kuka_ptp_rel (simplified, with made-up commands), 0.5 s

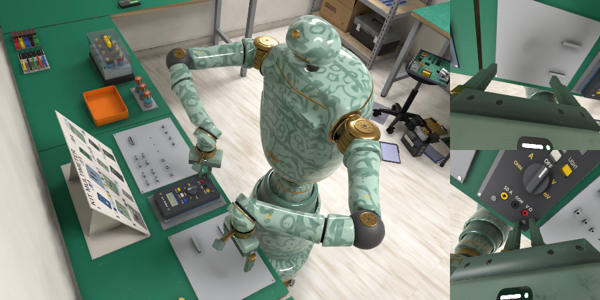R joints 101 21 -110 109 109 -85 61, 416 -58 863, 0 0 -100, 79 -61 0, 19. L joints 100 53 -97 102 121 -101 78, 497 278 927, 0 0 -100, -4 -100 0, 110. Torso joints 289. Base. Camera 880 688 1953, -40 -55 -73, -85 52 8

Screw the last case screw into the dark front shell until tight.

R: PTP_REL {A1 -3.58, A2 1.12, A3 4.06, A4 -0.53, A5 -0.42, A6 -4.72, A7 -29.76}
R: GRIP(0.0)
L: PTP_REL {A1 -0.07, A2 -0.03, A3 0.00, A4 -0.08, A5 -0.05, A6 0.05, A7 -0.06}
